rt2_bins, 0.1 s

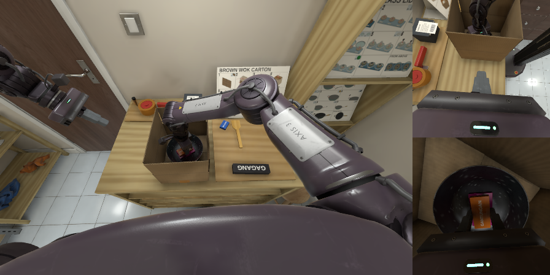R 491 71 849, 0 0 -100, 89 45 0, 39. L 488 332 1105, -4 -57 -82, -100 7 0, 0. Base. Head -6 56. Camera 128 -4 1491, 55 -6 -83, -10 -99 0

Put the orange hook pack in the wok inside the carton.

0 128 129 127 128 128 128 135 128 128 128 128 128 128 255 128 128 128 128 128
